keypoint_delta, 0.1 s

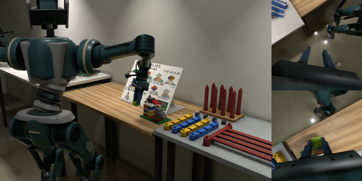R 2 472 1423, -21 97 -11, -48 0 88, 30. L -845 263 1778, 34 94 -1, -4 1 -100, 40. Base. Camera 584, 0 28 96, 100 1 0

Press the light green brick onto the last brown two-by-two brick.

R543486478491501522516501467 L500500500 B500500500
